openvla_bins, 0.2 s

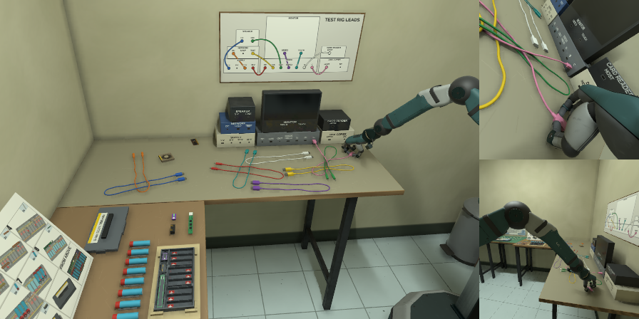R 543 -19 1654, 7 78 63, -70 -41 58, 4, tips 18 33 106, 18 60 108, 6 44 65. Base. Camera 1633, 2 -86 -51

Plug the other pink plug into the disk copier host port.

128 127 129 152 109 96 0 128 128 128 128 128 128 128 128 128 128 128 128
